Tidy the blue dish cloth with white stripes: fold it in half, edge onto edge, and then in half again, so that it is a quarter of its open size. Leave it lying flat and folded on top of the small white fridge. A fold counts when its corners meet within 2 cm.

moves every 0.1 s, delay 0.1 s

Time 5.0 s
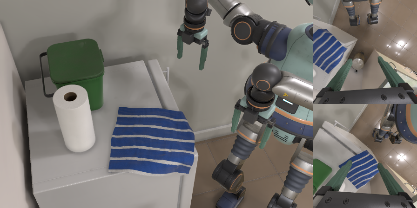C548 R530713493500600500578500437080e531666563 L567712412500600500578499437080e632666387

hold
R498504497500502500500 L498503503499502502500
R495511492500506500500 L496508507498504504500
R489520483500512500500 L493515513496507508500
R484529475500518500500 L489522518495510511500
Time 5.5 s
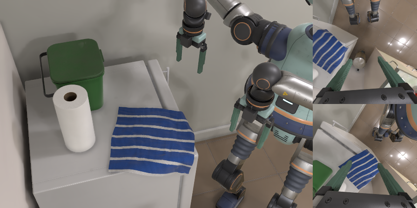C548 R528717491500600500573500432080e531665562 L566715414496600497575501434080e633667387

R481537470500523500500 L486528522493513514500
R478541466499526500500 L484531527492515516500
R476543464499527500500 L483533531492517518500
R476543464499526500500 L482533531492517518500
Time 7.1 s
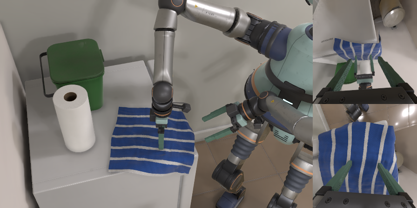C548 R505773456500600500495500400080e513666509 L544758454421561496504500400080e615693395

hold
hold
hold
L500500499
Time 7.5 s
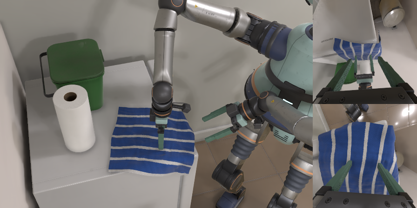C548 R505773456500600500494500400080e513666509 L544758453421561496504500400080e615693395

hold
hold
hold
R500503500
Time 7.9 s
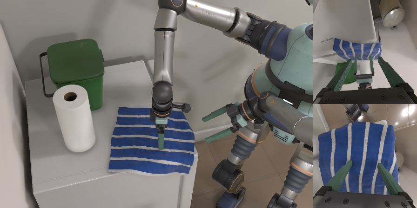C548 R505773456500600500494500400080e513666509 L544758453421561496504500400080e615693395

R500508500
R500509500
R500506500
R500504500
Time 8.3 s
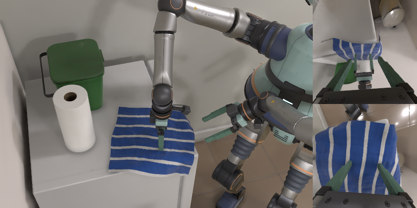C548 R505775456500600500494500400080e512667508 L544758453421561496505500400080e615693395

R500503501
R500504503500497500500
R498503507500494500500
R497503513500490500500
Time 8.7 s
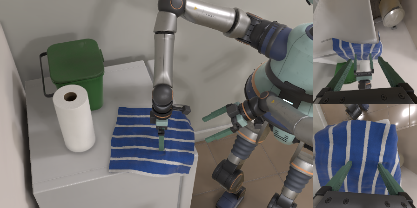C548 R505776456500600500497500400080e512667508 L544758453421561496505500400080e615693395

R496503516500488500500 L499500500
R496503517500487500500
R496503517500486500500
R497503516500487499500
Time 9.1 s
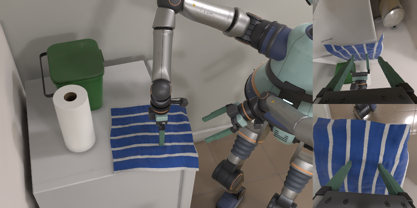C548 R504776463499600500515500401080e512667514 L544758453421561496504500400080e615693395

R497503513500489499500
R498503510500493500500
R499503505500497500500
R500503502
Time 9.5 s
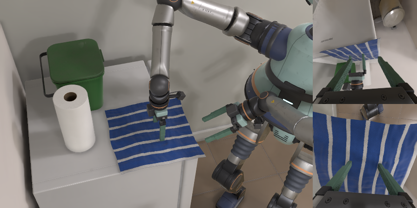C548 R503776467500600500527500404080e511668519 L544758453421561496504500400080e615693395

hold
hold
R500498502 L498502500
R500489502500500500460 L496504500
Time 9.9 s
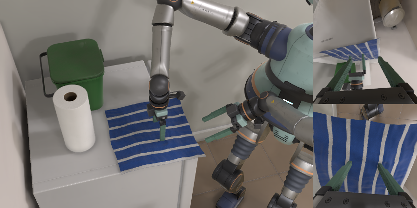C548 R503776467500600500528501404080e511668519 L544758453421561496505500400080e615693395

R493482501500506500490 L496504501
R484481502500516500460 L496504500
R475486505500525500460 L494506500e497500503
R470493506500530500460 L492508501
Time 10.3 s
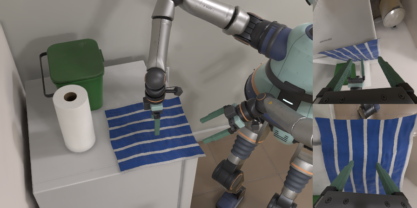C548 R498769468500600500512500401064e512666523 L542760453421561496505500400080e615694395

R468497507500532500468 L490509501
R468498507500533500500 L490511501
R468497507500532500500 L490510501
R468498507501532500500 L490510501
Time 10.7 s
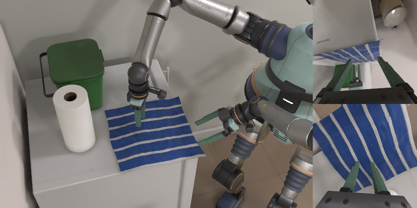C548 R484767471500600500464500407028e512667524 L538764454421561496505500400080e613696397

R467498507501533501500 L490510500
R468498506500532501500 L491509501
R468497507500532501500 L492509501
R468497507501532500500 L492509501
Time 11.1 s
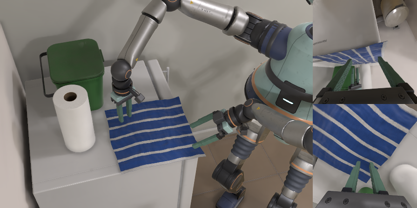C548 R470765474500600500424500435028e511669521 L534768454421561496505500400080e611700400

R472502506500528500500 L494507501
R478510505500522501500 L495506500
R486515503500514501500 L496505500e501509500
R493518501500506501500 L496505500e502512499
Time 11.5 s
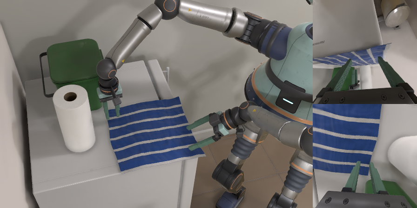C548 R459767476500600500405500469028e509673516 L531771454421561496505500400080e610703401

R498514501 L497503500e502509499
R500506500 L499501500e501505500
hold
hold
